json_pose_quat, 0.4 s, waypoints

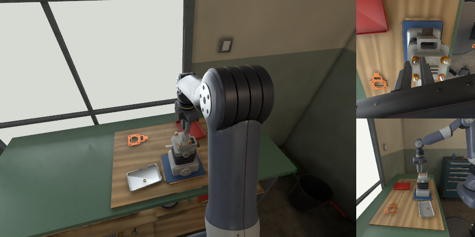R 528 -27 241, -1 0 -100, -95 -30 1, 18. Base. Camera 23 133 758, 73 -18 -65, -24 -97 0
{"arm": {"position": [0.528, -0.027, 0.241], "rotation": [0.003, 0.807, -0.591, -0.004], "gripper": 0.018}, "base": [0.000, 0.000, 0.000]}

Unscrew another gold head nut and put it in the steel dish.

{"arm": {"position": [0.528, -0.027, 0.244], "rotation": [0.004, 0.438, -0.899, -0.005]}}
